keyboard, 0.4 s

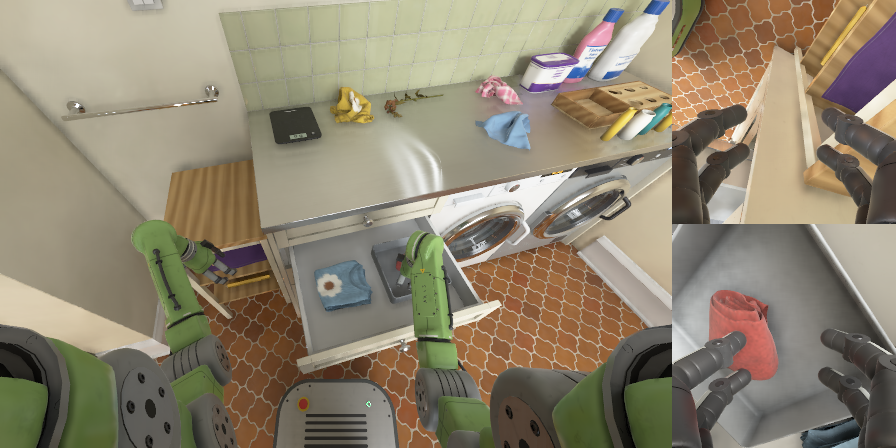R 243 780 387, 9 97 23, -37 25 -90, 60, tips 18 -38 147, 18 38 147, -18 38 147, -18 -38 147. L -356 718 375, 23 95 21, -68 0 73, 60, tips 18 38 147, 18 -38 146, -18 -38 147, -18 38 147. Base. Head 0 53. Camera 842, 0 80 60, 100 0 0

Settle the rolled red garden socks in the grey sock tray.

R> d12 r45 w28 k6 j3 L> x1
